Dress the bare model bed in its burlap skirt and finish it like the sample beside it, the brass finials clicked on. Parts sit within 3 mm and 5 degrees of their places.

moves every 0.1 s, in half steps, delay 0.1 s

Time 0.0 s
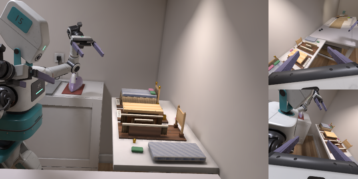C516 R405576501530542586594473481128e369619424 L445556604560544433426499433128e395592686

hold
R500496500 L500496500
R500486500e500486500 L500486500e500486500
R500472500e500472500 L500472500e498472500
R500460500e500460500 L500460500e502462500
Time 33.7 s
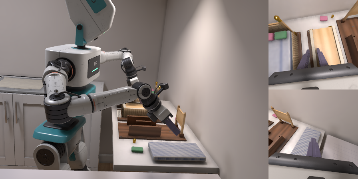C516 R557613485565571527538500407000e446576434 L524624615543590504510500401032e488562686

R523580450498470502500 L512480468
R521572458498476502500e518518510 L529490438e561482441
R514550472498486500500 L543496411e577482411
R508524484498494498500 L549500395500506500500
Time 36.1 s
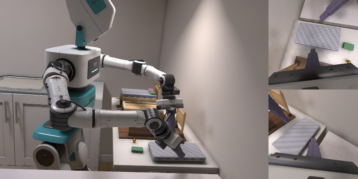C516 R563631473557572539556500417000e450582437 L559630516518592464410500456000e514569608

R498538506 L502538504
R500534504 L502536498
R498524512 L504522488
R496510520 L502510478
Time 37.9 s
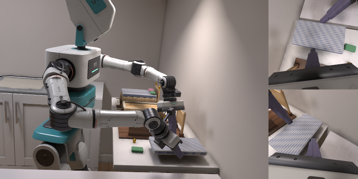C516 R562633476558572538556500417000e449583437 L560632514518592465410501455000e513569604

R486486518 L484486506
R472474534 L470474522
R451462561 L451460549
R435456585 L435454571
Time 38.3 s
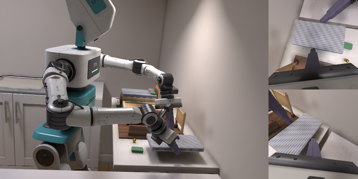C516 R558629480558572538556500417000e447581436 L556629518518592465410501455000e514568609

R429454603e478476490 L429454589
R432458613e494478496 L431458599
R436462619e510490502 L435462607
R440468623 L440466611498502502500
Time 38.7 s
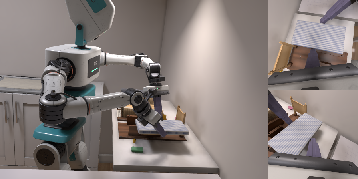C516 R544620501558572538555499417000e442576433 L542620539519592465411501455000e516562633

R448470627 L448470615
R452474631502498500500 L454474619
R458476633502500500500 L460478621498502502500
R462480637 L466482622
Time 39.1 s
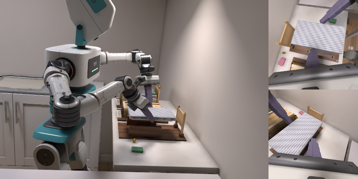C516 R533615527558573537555499416000e452579437 L531614565518592464410501456000e509560659

R468484636504498500500e609514583 L472486624
R474490638504498500500 L476490626498504500500
R480496638 L480496628
R484500638 L486504626
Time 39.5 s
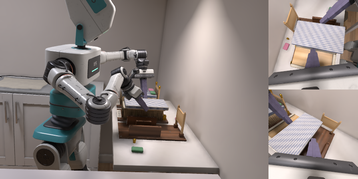C516 R527613555558572537554499416000e476582455 L526611593518591464409501457000e491562684

R490508628 L492512616500500502500
R496518610e545510601 L495518598
R499524572e523510564 L499526562
R499524538 L498528526
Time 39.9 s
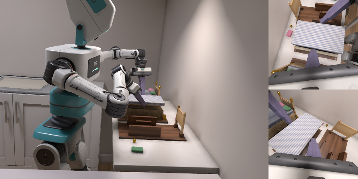C516 R525616579558573536554499416000e491585480 L524614617517592464410500457000e468564698

R498516516 L498518504
L498504498
hold
hold
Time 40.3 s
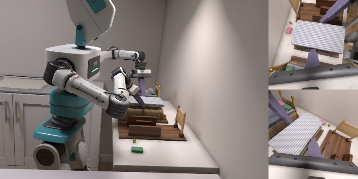C516 R525619581558572537554500416000e491587483 L524618619517592464409500457000e464564700

hold
R498502506 L500502494
R498504506 L498506494
R498508506 L498512494
R500512506 L498514494
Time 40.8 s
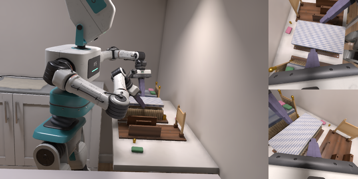C516 R525619581558572537554500416000e491587483 L524618619517592464410500457000e464565700

R500512506 L500512494
R498510506 L500510494
R498506506 L498508494
R498504506 L498504494
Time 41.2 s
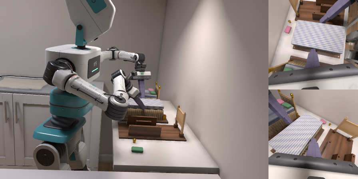C516 R525622581558572537554500416000e491589483 L524621619517592464410500457000e464565700

hold
hold
R498502506500498502500
hold
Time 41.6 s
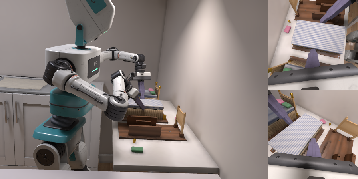C516 R525622581558572537554500416000e490589482 L524622619517592464410500457000e464565700

hold
R500502500 L498500500
R500502494 L498500506
R500502488 L496498512
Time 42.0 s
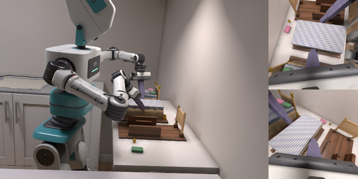C516 R525623581558572538554500416000e490589482 L524622619517592464409500458000e463565700

R502502486500500500500 L498498514498500500500
R502500490 L498500510
hold
hold
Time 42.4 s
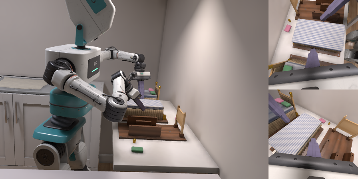C516 R525623579558572538555500416000e489589480 L524622621517591463409500458000e461565701

hold
R500482496500500500540 L500482504500500500540
R502464488500500500540 L502464508500498500540
R504454470500500500540 L516458504500492500540
R505456448500500500540 L534464496500484500540
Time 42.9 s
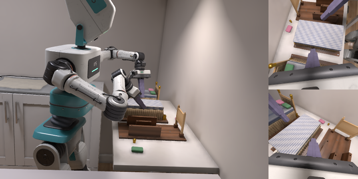C516 R526619578558572538555500416000e490587479 L524618622517591463410500457006e460564701

R511464422500498500540 L564472479498468498540
R515472400500494500534e443476397 L592480467496454496525e572490473
R515484392500484498500e416478381 L607490459496444496500e581488459
R514494392502474498500 L613502456496436494500
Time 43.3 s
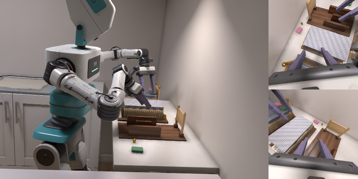C516 R528611561557572539556500417053e482582463 L537612619526591467422500438071e471563697

R513502394502472500500 L611518454496430494500
R515506402502476498500 L607528453498430492500
R513508424500484498500 L601542453498434492500
R509506448 L593552451498442492500
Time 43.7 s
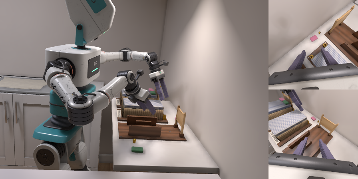C516 R531611539550571550571501430053e460579441 L561615609542589482461500408071e491563683

R504504474 L577566453500456494500e567520411
R502502492 L559572455500472496500
L536566468
L518552482500498498500
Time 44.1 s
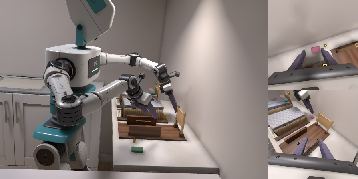C516 R532611531548571552573500432053e454578438 L578627598549587497494500400071e506568664

L506528494
hold
hold
hold
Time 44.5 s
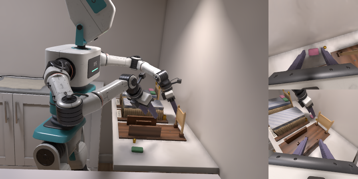C516 R532611531548571551573500431053e454578438 L581634596550587498495500400071e508571661

hold
L504514500
L508526500
L508530500
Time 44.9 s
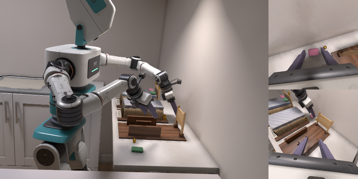C516 R532611531548571551573500431053e454578438 L581636596550587498495500400071e508571661

L506526500500502498500
L504516500
hold
hold
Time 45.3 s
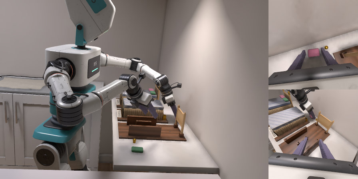C516 R532611532548571551573500432053e454578438 L582641596550586497494500400071e508574660

L500500498500500500477
hold
L500500500
hold
hold
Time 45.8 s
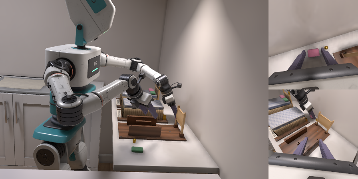C516 R532611532548571551573500432053e454578438 L582641596550586497494500400071e508574660

hold
hold
L500500500500500500493
hold
L500500500500500500504
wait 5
L500476500
L496450502
